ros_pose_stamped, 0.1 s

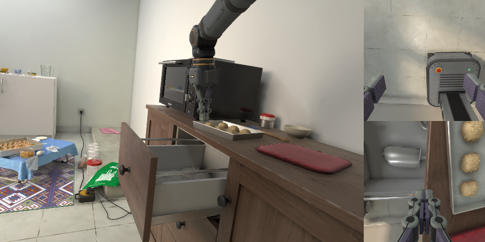R 364 -626 845, -1 -16 -99, -2 -99 16, 0. L 423 216 812, 0 0 -100, 0 -100 0, 106. Camera -231 -229 944, 87 -47 -17, -45 -88 12
right_pose: {position: {x: 0.3642, y: -0.6261, z: 0.8446}, orientation: {x: 0.997, y: -0.011, z: -0.006, w: 0.080}}
right_gripper: {position: 0.0000}
left_pose: {position: {x: 0.4226, y: 0.2163, z: 0.8119}, orientation: {x: -1.000, y: 0.000, z: 0.001, w: 0.001}}
left_gripper: {position: 0.1060}

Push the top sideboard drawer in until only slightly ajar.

right_pose: {position: {x: 0.3800, y: -0.5582, z: 0.8300}, orientation: {x: 0.995, y: -0.016, z: -0.003, w: 0.097}}
left_pose: {position: {x: 0.4227, y: 0.2160, z: 0.8119}, orientation: {x: -1.000, y: 0.000, z: 0.000, w: 0.001}}
